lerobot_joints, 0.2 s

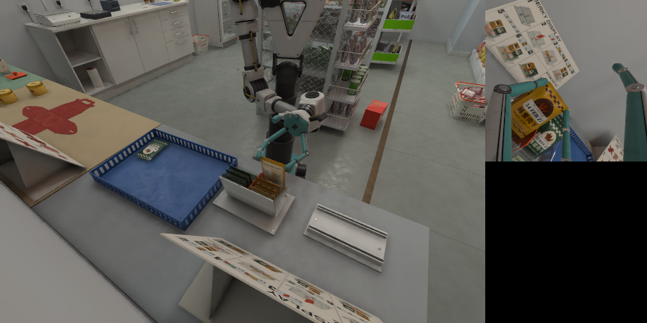R joints 6 -7 -47 88 -84 -66 142, 599 33 214, 95 -30 -5, -24 -84 48, 126, tips 0 -50 200, 95 55 195, -42 25 200. Torso joints 418. Base. Camera 1067 83 617, -71 -21 -68, -26 97 -3
{"j1.pos": 6.3, "j2.pos": -7.1, "j3.pos": -47.3, "j4.pos": 88.2, "j5.pos": -84.3, "j6.pos": -66.0, "j7.pos": 142.2, "grip.pos": 72, "thumb_x.pos": 0.0, "thumb_y.pos": -49.7, "thumb_z.pos": 199.7, "index_x.pos": 95.1, "index_y.pos": 54.7, "index_z.pos": 194.6, "middle_x.pos": -42.5, "middle_y.pos": 24.7, "middle_z.pos": 200.5, "t1.pos": 417.5, "forward.pos": 0.0, "left.pos": 0.0, "turn_left.pos": 0.0}

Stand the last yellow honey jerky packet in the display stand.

{"j1.pos": 7.2, "j2.pos": -4.8, "j3.pos": -48.4, "j4.pos": 79.8, "j5.pos": -89.1, "j6.pos": -66.3, "j7.pos": 153.7, "grip.pos": 63, "thumb_x.pos": 0.0, "thumb_y.pos": -38.7, "thumb_z.pos": 198.8, "index_x.pos": 95.1, "index_y.pos": 54.6, "index_z.pos": 194.6, "middle_x.pos": -32.0, "middle_y.pos": 10.9, "middle_z.pos": 199.0, "t1.pos": 417.5, "forward.pos": 0.0, "left.pos": -0.2, "turn_left.pos": 0.0}
